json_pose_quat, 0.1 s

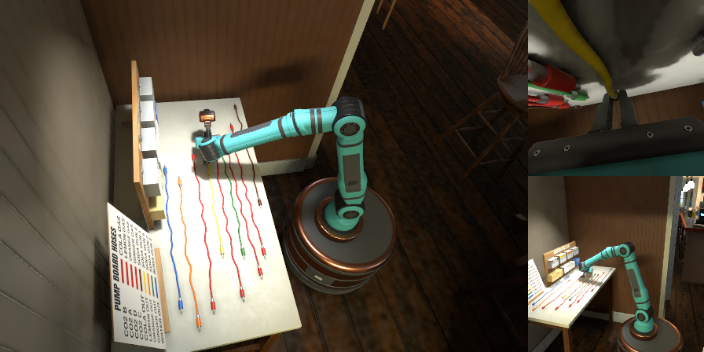R 687 -408 25, -9 -82 -57, 99 -10 -1, 13. Camera 908 649 1229, -28 -52 -81, -94 31 12
{"arm": {"position": [0.687, -0.408, 0.025], "rotation": [0.307, 0.657, 0.594, -0.346], "gripper": 0.013}}

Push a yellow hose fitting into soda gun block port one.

{"arm": {"position": [0.692, -0.392, 0.050], "rotation": [0.335, 0.613, 0.639, -0.320], "gripper": 0.000}}
